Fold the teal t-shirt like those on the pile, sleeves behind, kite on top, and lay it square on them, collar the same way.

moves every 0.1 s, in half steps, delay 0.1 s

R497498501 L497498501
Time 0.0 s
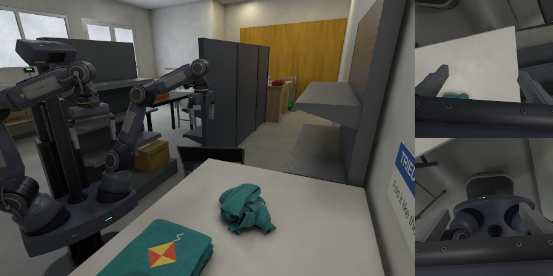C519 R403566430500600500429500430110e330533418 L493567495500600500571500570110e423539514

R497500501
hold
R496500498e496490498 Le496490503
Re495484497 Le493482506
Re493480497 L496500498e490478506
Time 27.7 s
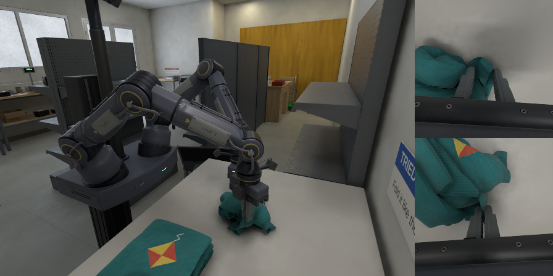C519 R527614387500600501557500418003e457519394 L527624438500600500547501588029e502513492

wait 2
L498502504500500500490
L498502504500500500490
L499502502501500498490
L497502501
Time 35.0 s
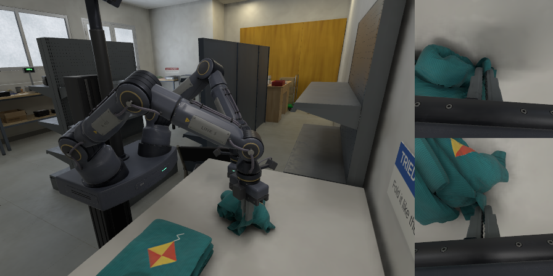C519 R526613387500600501557500418003e456519394 L527623439499600500548500588005e502513492

R492468503500496500500 L499462511500512500500
R492464503498496499500 L501458512501514498500
R489460504498496499500 L503452512501516498500
R487458505500494500500 L502450514500518500500
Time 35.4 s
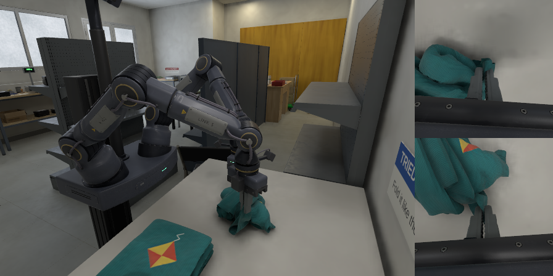C519 R525606387501600500560500420003e454515394 L528615441500600500556500583005e501509496

R487454505500492500500 L502446519502520501500
R484456506500492500500 L502448519502524501500
R483456508500492500500 L502448519500528500500
R480456508499490502500 L503450521500530500500
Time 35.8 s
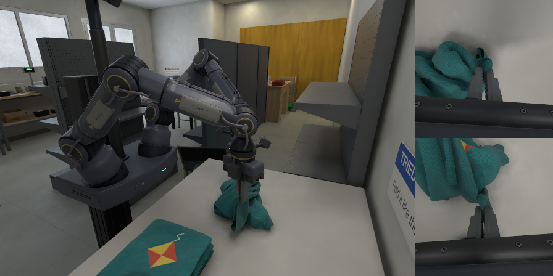C519 R522597388501600500564499423003e449510395 L529604444500600501569500573005e498504502

R479458508499490502500 L503450521500530500500
R480458506500490500500 L503448521500530500500
R480456506500490500500 L502448519500530500500
R479456508500492500500 L504450520500530500500
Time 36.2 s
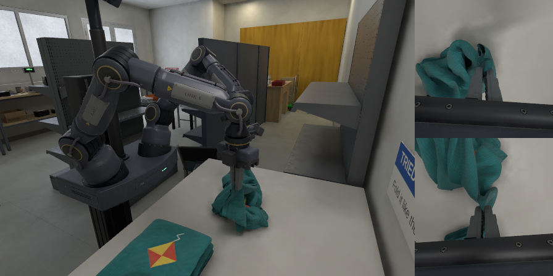C519 R518588390500600500570500428003e444505395 L529593449500600500583500555005e495500509

R480456510500490500500 L503450521500530500500
R480458508500490500500 L501450521500528500500
R479458508500490500500 L504450520500530500500
R480458506502492501500 L504450520500530500500
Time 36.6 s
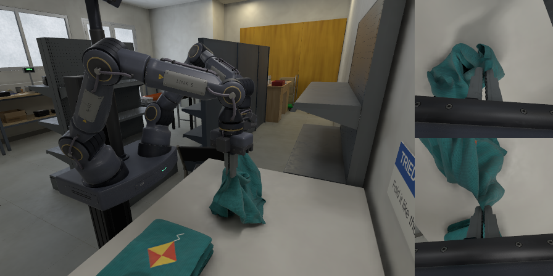C519 R514579391500600500575500434003e439500396 L531583453500600500594500535005e492497515

R479456508502492501500 L501450521500530500500
R479456508500490500500 L501450521502530501500
R479458508500490500500 L501450521502530501500
R481460507500490500500 L503452521500528500500
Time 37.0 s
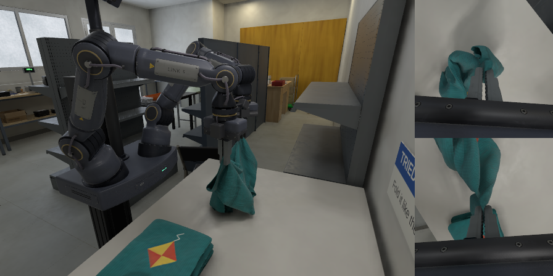C519 R510569393500600500579500439003e433496396 L531572457500600501599500513004e489495520

R481460507500490500500 L502454519500528500500
R483464508500492500500 L501458516501526498500
R484470506500494500500 L500464513501520498500
R487476505500496500500 L501472512500514500500
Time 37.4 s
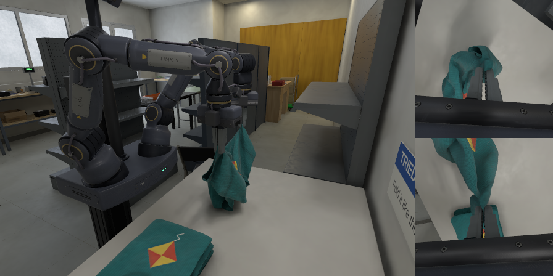C519 R507562394500600500583500444003e429493397 L532563461500600501600500493004e487493523

R489482504500496500500 L500478509500510500500
R495490502 L499488506500506500500
hold
R498498499
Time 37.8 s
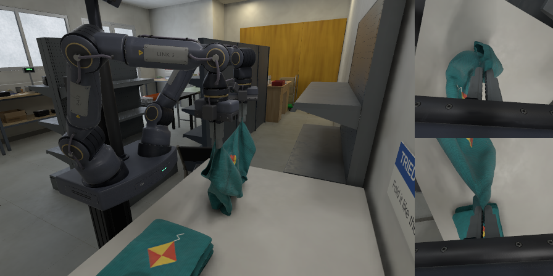C519 R505559395500600500584500446003e427492397 L533559463500600500599500487004e485492525

hold
hold
hold
hold
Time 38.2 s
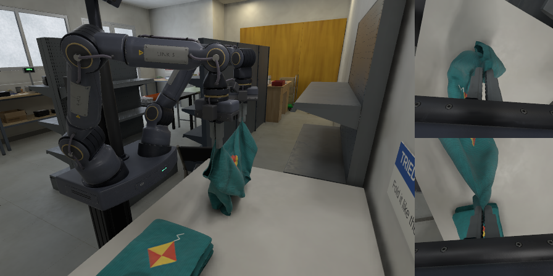C519 R505559395500600500584500446003e427492397 L533559463500600501599500487004e486492525

hold
hold
hold
hold
